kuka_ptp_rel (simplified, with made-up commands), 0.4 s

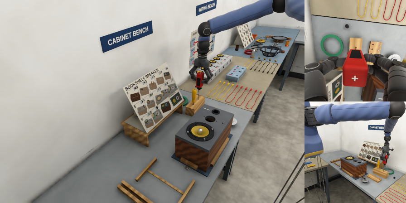R joints 103 67 -121 96 -70 3 -52, 707 -602 226, 1 0 -100, -99 17 -1, 36, tips 0 -29 158, 15 29 160, -15 29 160. Torso joints 901. Base. Camera 437 629 890, 40 -73 -56, -90 -44 -6

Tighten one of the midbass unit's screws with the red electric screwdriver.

PTP_REL {A1 7.05, A2 0.47, A3 0.73, A4 7.71, A5 -6.34, A6 1.64, A7 6.59}
GRIP(20.5)
SET_torso({t1 -3.5})
